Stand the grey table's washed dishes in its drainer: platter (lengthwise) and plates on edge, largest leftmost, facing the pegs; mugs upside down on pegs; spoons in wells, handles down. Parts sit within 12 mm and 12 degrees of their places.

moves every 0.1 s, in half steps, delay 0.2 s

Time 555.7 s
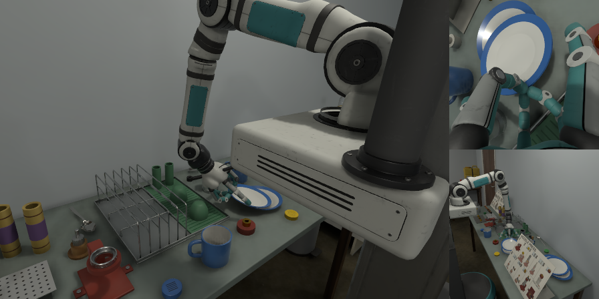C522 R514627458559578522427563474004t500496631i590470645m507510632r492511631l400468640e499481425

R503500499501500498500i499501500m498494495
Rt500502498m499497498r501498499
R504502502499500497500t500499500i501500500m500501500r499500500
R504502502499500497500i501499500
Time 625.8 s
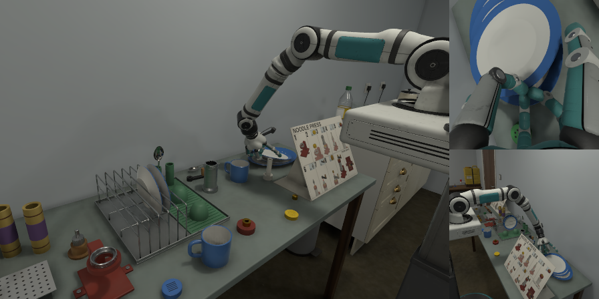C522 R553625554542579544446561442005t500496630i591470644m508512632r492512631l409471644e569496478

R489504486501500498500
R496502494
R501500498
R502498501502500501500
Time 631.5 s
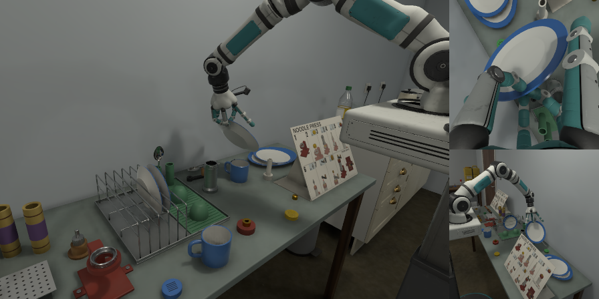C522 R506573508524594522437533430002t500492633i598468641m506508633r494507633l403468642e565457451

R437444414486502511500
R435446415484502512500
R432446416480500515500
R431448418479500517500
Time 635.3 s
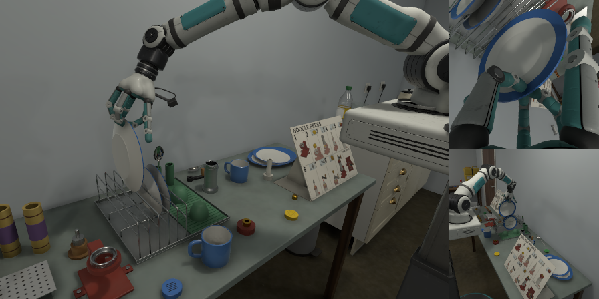C522 R434560425463587468434452442002t500493632i598468641m506508633r494507633l403468642e550467428

R506548501
R506552501501500498500
R504550500503500499500
R503548499503500499500
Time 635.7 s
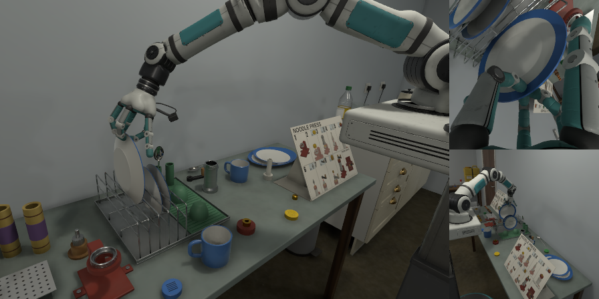C522 R434571426464588468434452442002t500493632i598468641m506508633r494508633l403468642e548473429

R504542500
R504532500
R504524500
R503514499
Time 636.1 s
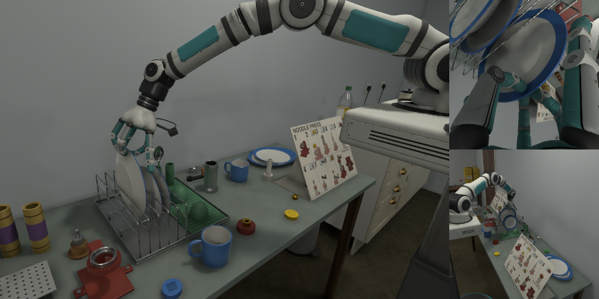C522 R434582426465588469434453442002t500493632i598468641m506508633r494507633l403468642e546479429

R504506500
R504500500
hold
hold
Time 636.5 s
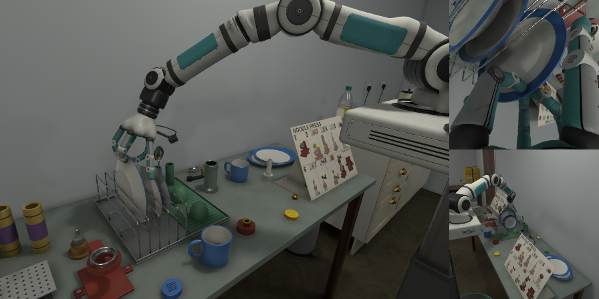C522 R434586425465588469434453442002t500493632i598468641m506508633r494507633l403468642e545481429

Rt500505496m496496496r503496496l499500499
R504494502t500500499i501500500m500499500r500499500l499500500
R504492502t500499500m500501500r500501500
Rt500499500m501501500r500501500l499499499
R506494501t500499499m500501499r500501499
R506494501t500499499m500501499r500501499l499500500
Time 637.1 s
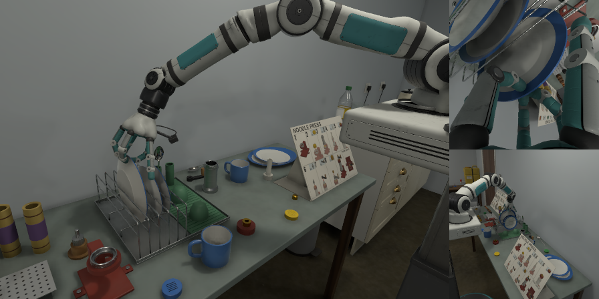C522 R434585426464588469434453442004t500491633i598468641m507508634r493508634l403469642e545481429

Rt500495499m502504499r498504499l499500499
R505492502t500494500i508497494r497505500l492498494
R507484503i510496492r498504500l490497493
R510472507i509497493r499502500
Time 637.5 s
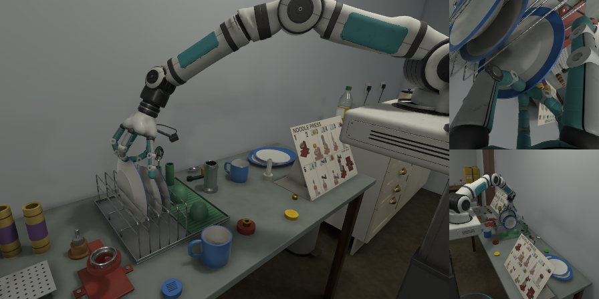C522 R435584426464588469434453442010t500488632i599468641m508511632r492510633l403469642e546480429

R514456508i508497493l494498495
R514442508l494498495
R512432507i504499496l494498494
R511432505l494498495
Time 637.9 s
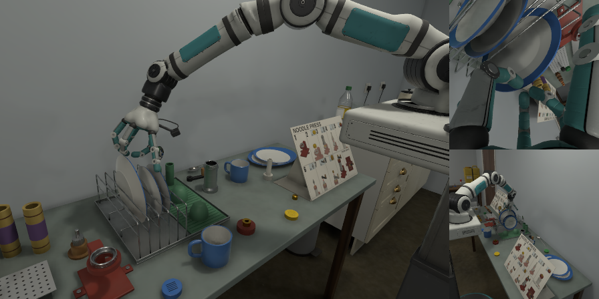C522 R436578427464588469434453442016t500484632i610464632m509513632r491513633l394466635e548473430

R507446503
R505464502l496499496
R504482502l497499497
R504492500
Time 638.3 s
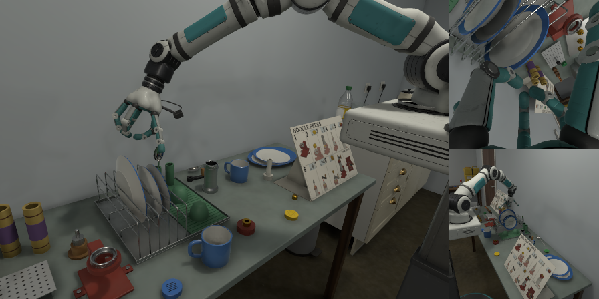C522 R438565429464588469434453442016t500484632i612464629m509513632r491513633l389464631e551466430

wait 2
Rt500499501m500501501
Rt500491507m505507507r495507506
Rt500471516m519526517r481525516
Rt500443516m530542516r470542516
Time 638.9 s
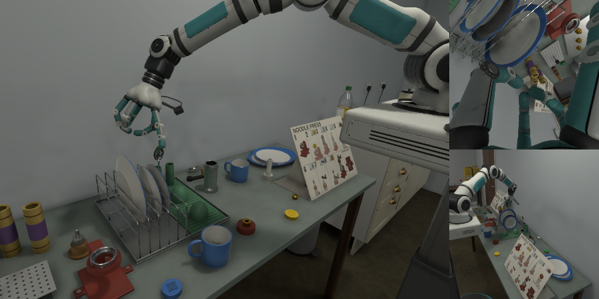C522 R438564429465588469434453442017t500484633i612464629m509513633r491513633l388464630e551466430

Rt500440507m537551507r463551507
Rt500458499
Rt500478496m516522496r484522496
Rm506508497
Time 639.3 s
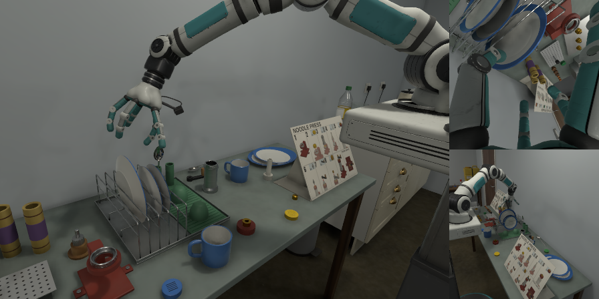C522 R438564429465588469434453442132t500424650i612464629m543559651r457559650l388464630e551466429

hold
hold
R512502512502500496500t500505500m500499500r501499500l499499499
R524506526505500493500t500510500m497496500r503496500
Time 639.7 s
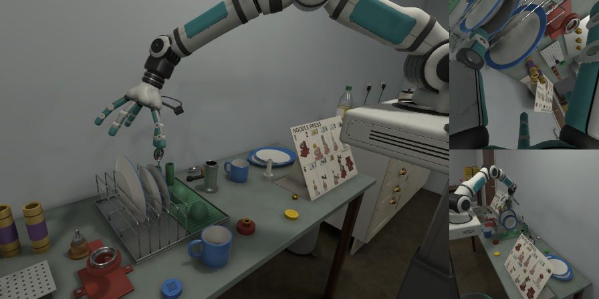C522 R438564429465588469434453442158t500410647i612464629m552572647r447573647l388464630e551466429

R541514546508498491500t500511500m495493500r505493500
R559520565512498488500t500510499m494492499r506492499l499500499
R573528582514500484500t500507499m494492499r506492499
R582532592517500481500t500505499m494492499r506492499
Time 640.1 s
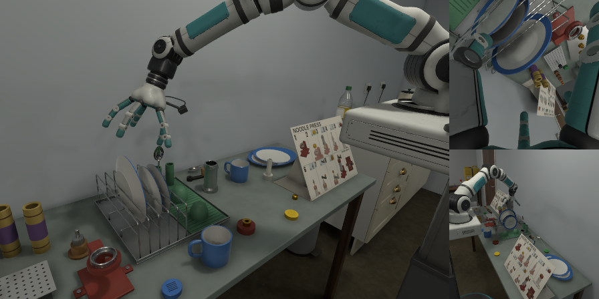C522 R444567436470592473432460439147t500421647i612464629m548567647r451567647l388463630e553464433

R587532597518498479500t500504500m494492500r506491500
R588532598518498479500t500505500m494491500r506491500
R589534596518498479500t500506500m493491500r507491500
R587532595520498480500t500507500m493490500r507491500
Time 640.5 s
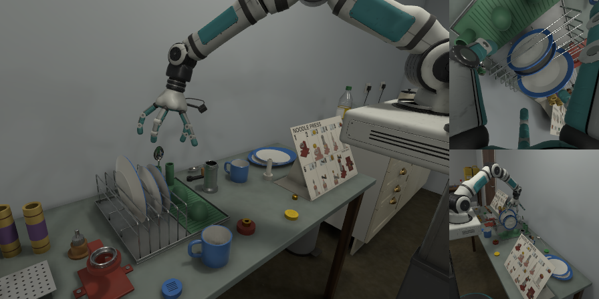C522 R461574456483597484428477435126t500428646i612464629m541557646r459557646l389464631e557461439

R587532595520498480500t500508500m493491500r507491500
R587532595519498482500t500508500m493491500r507490500
R589532596517500481500t500508500m493490500r507490500
R589532596517500481500t500508500m493490500r507490500
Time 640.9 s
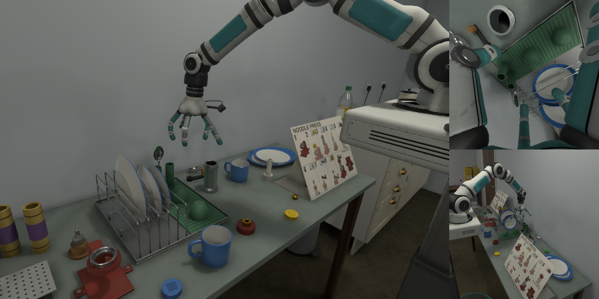C522 R480582478497600497427496432102t500437646i612464629m533546647r467546646l389464631e560461446

R590532594519498482500t500508500m493490500r507490500
R590534594519498482500t500509500m493490500r507490500
R590532594519498482500t500510500m493490500r507490500
R590532594517498481500t500511500m493491500r507491500
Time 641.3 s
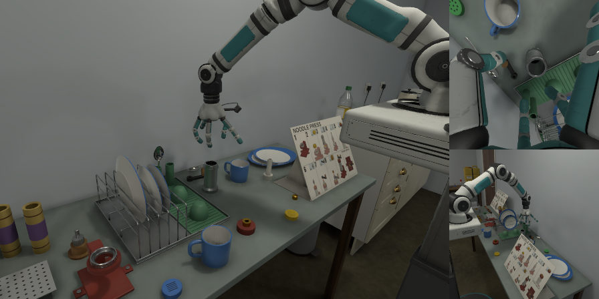C522 R500589499510599510428514432076t500447646i612464629m525534647r475534647l389464631e562463454

R590532594517498481500t500511500m493491500r507491500
R590534594518498484500t500511500m493490500r507490500
R590532594518498484500t500511500m494491500r506491500
R592532595518496484500t500511500m497495500r503495500
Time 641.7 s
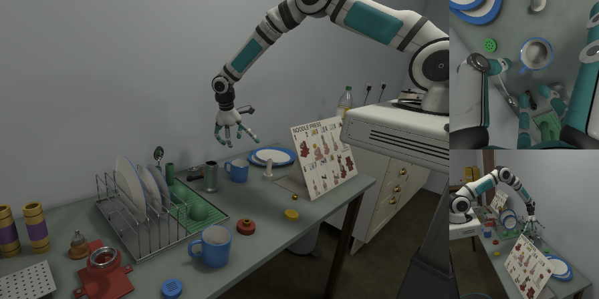C522 R519597519523595521432531433050t500460647i612464629m517524647r483524647l389464631e565468463

R592532595518496484500t500511500m498497500r502497500
R589532591517496486500t500511500
R582528582516498488500t500503498i499500501m497496498r503496498l499500499
R571522568514498489500t500501500i501500500m499499500r501499500l498499498
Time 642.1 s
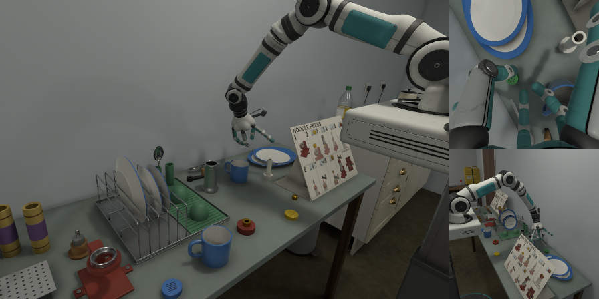C522 R539604540533588533439547437030t500474647i612464629m513517647r487517647l389464631e570475472

R551516548510498491500t500502500
R534510532507498494500t500503499i500500501m498498499r502498499l499499498
R517504516t500510495i495501504m495493495r505493495l502501502
R507500503t500501501i499500500m501501500r499501500l499500499
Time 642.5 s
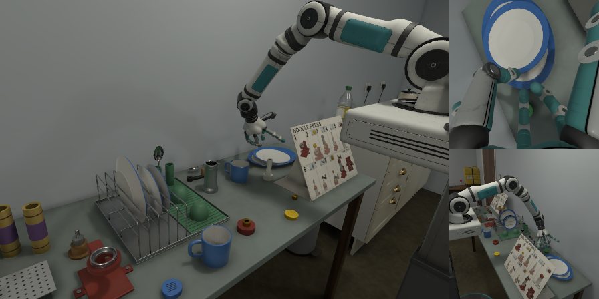C522 R552608553539583540443556440025t500478646i613463629m511516647r489516647l388463630e573480477

Rt500501500i500500499m500499499r500499499l498500498
Rt500504498i501500499m498497498r502497498l501500500
Rt500499501i506498494m502503501r498503501l497499497
Rm502504502r498504502l498499498
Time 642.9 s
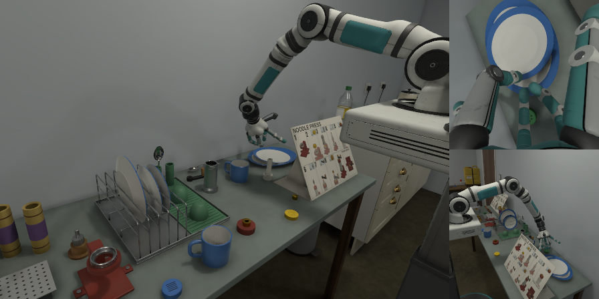C522 R553609555539582541444557440018t500482645i608465634m510513645r490513645l390464632e573481478

Rl498499498
R500500500i504499496l496499496
Ri504499496
Rl496499496
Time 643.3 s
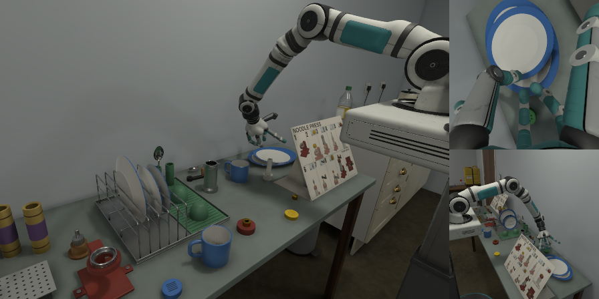C522 R553609555539582541444557440023t500481646i610464632m511516646r489516646l392465633e573481478

hold
hold
R506520501
R509544504
R512568507502500501500
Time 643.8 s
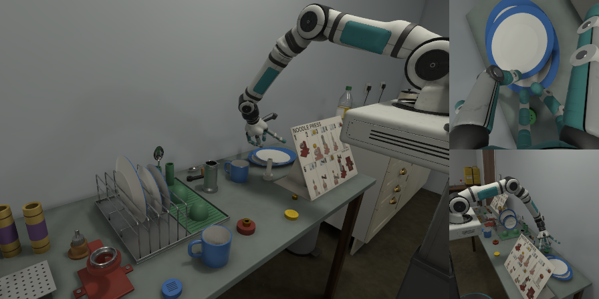C522 R553609555539582541444557440023t500480646i610464632m511516646r489516646l392465633e573482478

R512578507
R511572505
R508556506
R509536508
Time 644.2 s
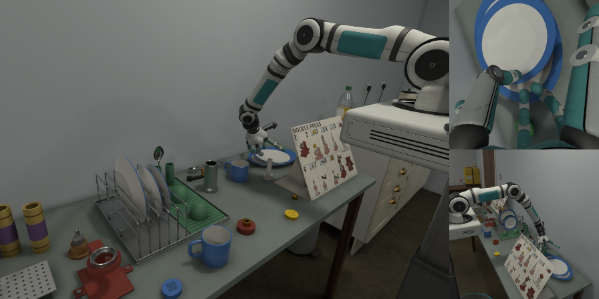C522 R555625556540582542444557441023t500480646i610464632m511516646r489516646l392465633e572496481

R513520510
R515508511
R515506511m501501501
R515506511m501502501
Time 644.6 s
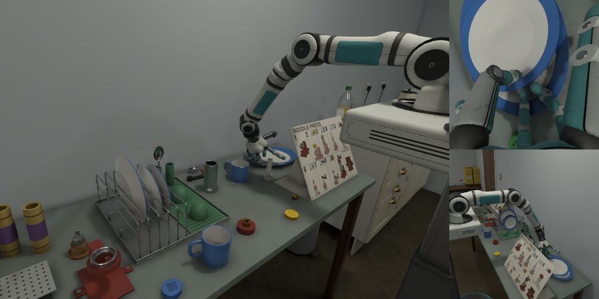C522 R557631558539582542444558441022t500480646i610464632m511515646r489516646l392465633e573501482

R515506511
R513504510m501503501r499500501
R510502507m502503502
R507502503
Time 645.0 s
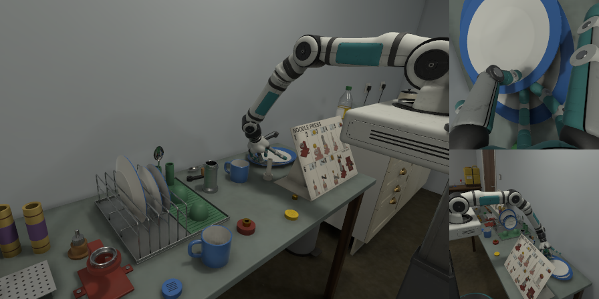C522 R559632561539582542444557440022t500480646i610464632m511515646r489516646l392465633e575502483

Rm502503502
hold
hold
Rt500503500i503499497m498498500r503497500l495498496
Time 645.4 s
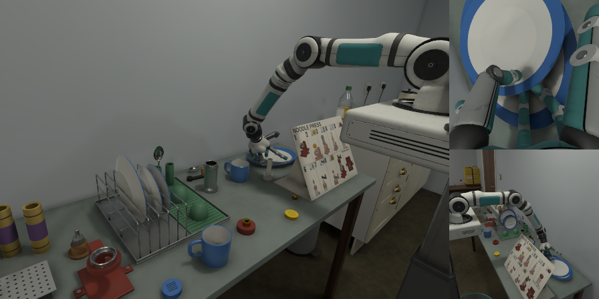C522 R560633562539582542444557440023t500480646i610464632m512515647r488516647l392465633e575503484

Rt500505500m497496500r504496500
Rm496496500r504495500
Rt500505500m496496499r504495499
Rt500505500m496495499r504495499
Rt500505500m496495499r504495499
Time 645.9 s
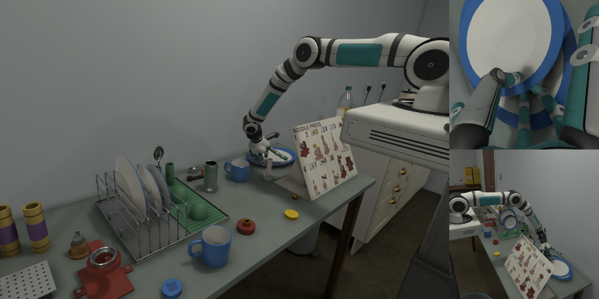C522 R560633562539582542444557441013t500486646i610464632m509512647r492512647l388463629e575503484

R503496499t500505500m497496500r501499500
Rt500505500m499499499r500500499
Rt500505497m496495497r504495497l501500501
Rt500513491i500500499m491488491r510487491l505502504
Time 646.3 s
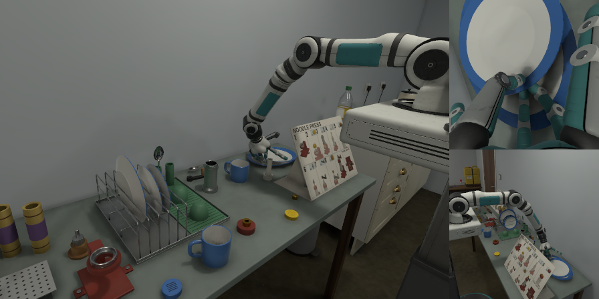C522 R560633562539582542444558441007t500490647i610464632m507509648r493510648l387463629e575503484

Rt500520484i497501502m487481485r514480485l506502505
Rt500521483i495502504m486481483r514480483l506502505
R503494499t500521484i495501504r514481484l506502505
R503484499t500520485i497501502m486482484r514481484l506502505
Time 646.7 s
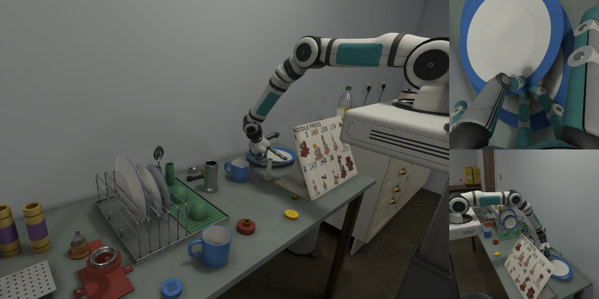C522 R560633562539582542444558441001t500493645i604466637m506507646r494508646l393465634e575503484

R502470501i499500501l506502504
R502454501m486482485l506502504
R504438500i498501502l506502504
R504426500500502500500i498501501m486483485l507502504
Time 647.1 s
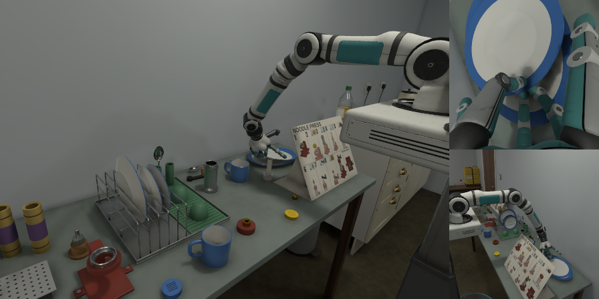C522 R560627562539582542444558441000t500493644i601467639m506507646r494507646l400467639e576497484

R504422502i499500501l507502504
R504420502l506502503
R505420498497502501500m486485486l505502503
R507422494495504502500
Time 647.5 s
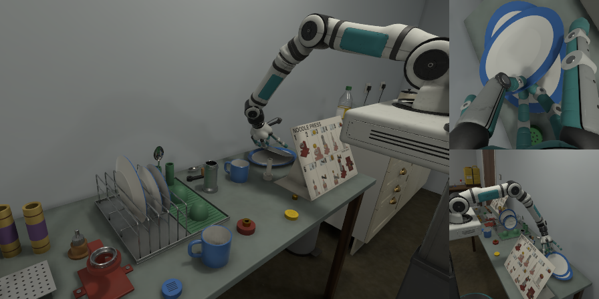C522 R560611562539582542443558441000t500493645i597468642m506506645r494506645l407470643e577483482

R504426486490510507500
R500428476485518513500m487484486
R488430462481524522500
R472434449476528531500t500522483
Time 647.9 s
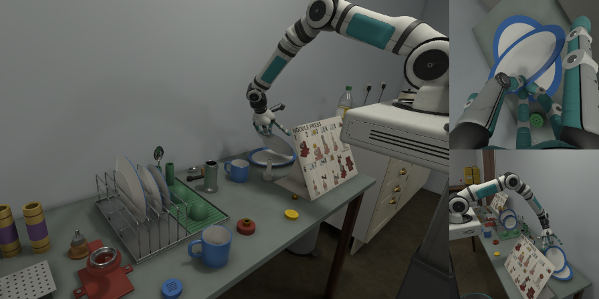C522 R561595559537586534436550442000t500492646i598468641m505505645r494505645l410471645e581470479

R455434443475530537500
R440432443478530541500r513484486
R426428444482532542500
R420428443484532541500
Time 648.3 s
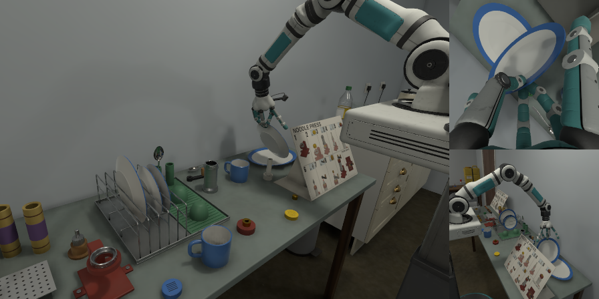C522 R551582547518598512415522452000t500492646i598468641m506505645r495505645l411471645e586457474

R416430442489532539500
R415432439491534535500
R416436437493538532500
R416440433496544529500
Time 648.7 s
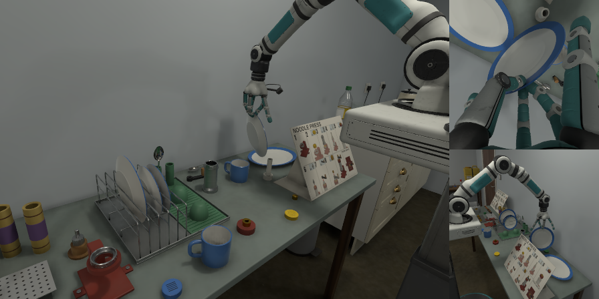C522 R532567534491600503404493473000t500492646i598468641m506505645r495505645l411471645e589446466

R421448426498548525500
R430456419499550523500
R440466417500550520500
R449474417504548517500
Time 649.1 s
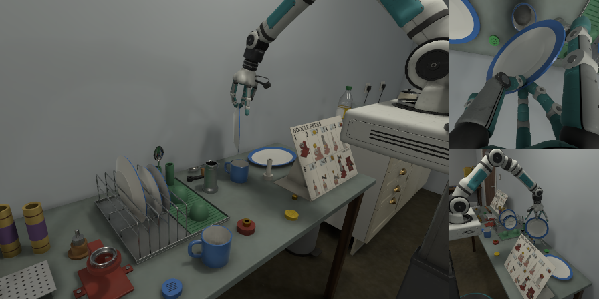C522 R514556519475596508404474507000t500492646i598468641m506504645r495505645l411471645e589437454

R457480423506542516500
R465486430508536517500
R469488436509528519500
R470486439510520522500
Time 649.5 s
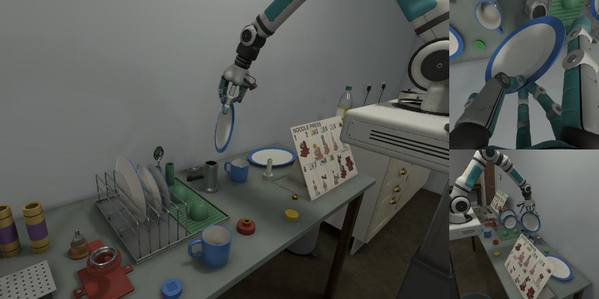C522 R504552502468592522415462535000t500492645i598468641m506505645r494505645l411471645e589431442

R469484441507512523500
R469484445506504522500t500521484m486484485
R470484450506498522500
R472484455505494519500
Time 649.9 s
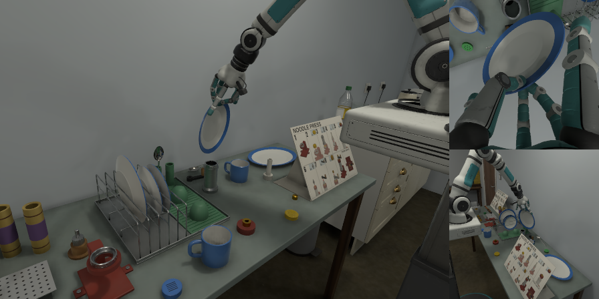C522 R496549490456584531426447540000t500492645i598468641m506505645r494505645l411471645e590428435

R473482458502490516500
R476484461500488515500
R477484464499486513500
R477484464500484511500
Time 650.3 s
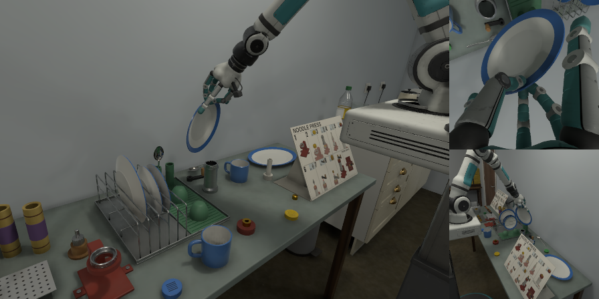C522 R489546481444578529430437534000t500492645i598468641m506505645r494505645l411471645e591427431

R476484461501480512500
R474482460500478511500
R470478459500474511500
R465474454500468511500
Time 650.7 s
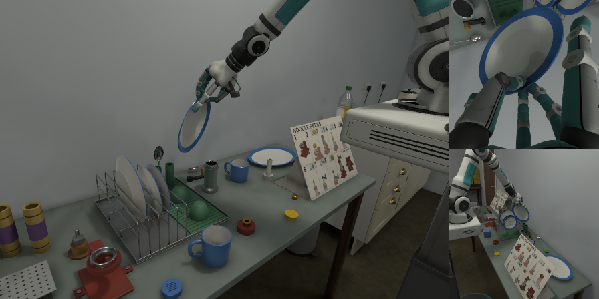C522 R482543472435573521432431525000t500492645i598468641m505505645r494505645l411471645e591427430

R461472450500464509500t500520486m486483484
R455468448501458507500
R450466445504454506500
R447466446505450502500
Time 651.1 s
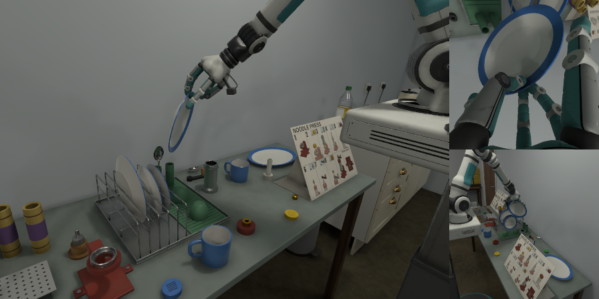C522 R473537461427568503432427506000t500492645i598468641m506505645r494505645l411471645e590427430

R442464448505446498500
R439464449507446494500
R438466451508446491500
R438470451512452483500
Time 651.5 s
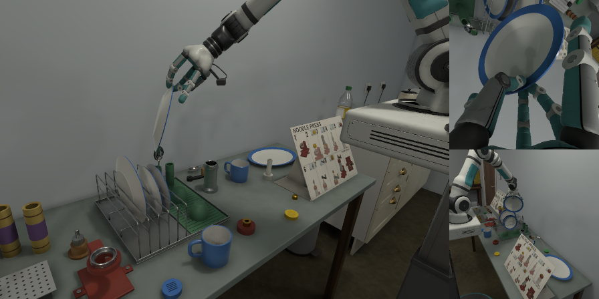C522 R460531449432570478434428477000t500492645i598468641m505505645r494505645l411471645e583432432

R437474449514458478500
R442480448516466474500
R451484452516476472500m486482483
R464486462515486476500
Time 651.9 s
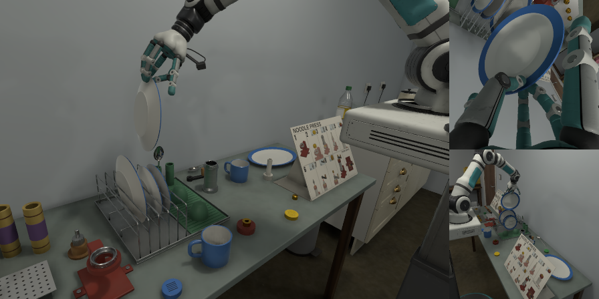C522 R446526437454582467435443450000t500492645i598468641m505505645r494505645l411471645e569443431

R479488473514494484500
R491492485508498492500
R501494494
R503496499
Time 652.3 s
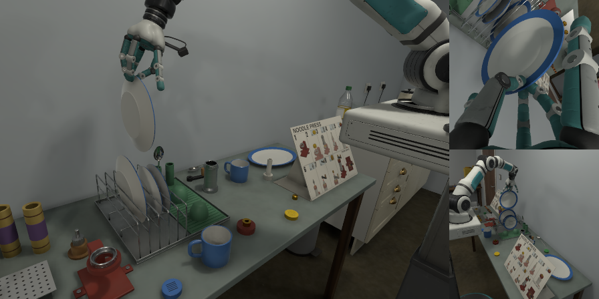C522 R441525431468591472432458440000t500492645i598468641m506505645r495505645l411471645e560452428

hold
hold
R503500499
R504506502498500504500
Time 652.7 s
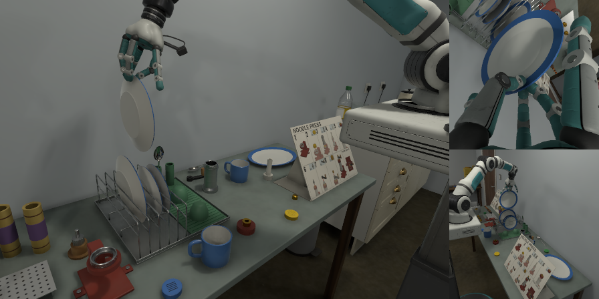C522 R440525431468591472432458440000t500492645i598468641m506505645r495505645l411471645e560452428

R503524503496500505500
R503544503496500505500
R501564503496500505500
R504576502t500520486m485482482
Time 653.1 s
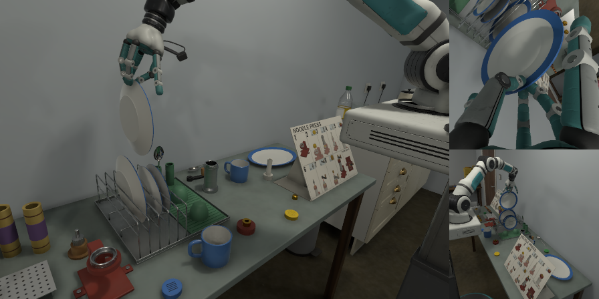C522 R440531432466589470433455441000t500492645i598468641m506505645r495505645l411471645e559453429

R504578500
R504574500
R504568500
R504560500
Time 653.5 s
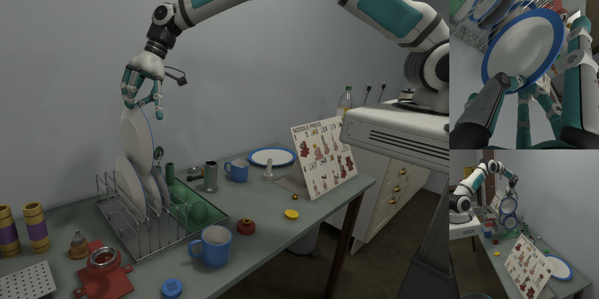C522 R440548432465588469433453442000t500492645i598468641m505505645r494505645l411471645e556458430

R504550500
R504546500
R506546501
R506548501503500499500
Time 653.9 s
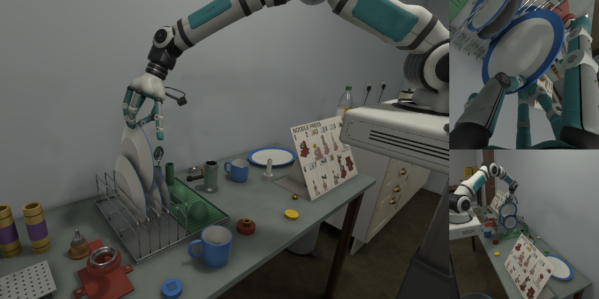C522 R440561432465588469433453442000t500492645i598468641m506505645r494505645l411471645e553463431

R504548502
R503548499503500499500
R503544499
R504540500
